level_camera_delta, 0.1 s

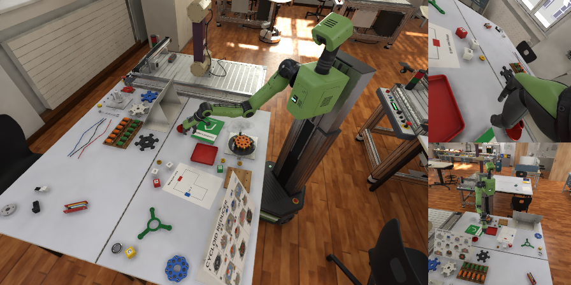R -129 969 958, -4 98 17, -97 0 -24, 20, tips 15 22 124, 15 71 125, 6 43 74, -10 40 66. Base. Camera 1789, 2 74 67, 100 -3 0

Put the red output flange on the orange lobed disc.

R488512505511485504499t500499500i500501500m500500500r500500501 B500500500
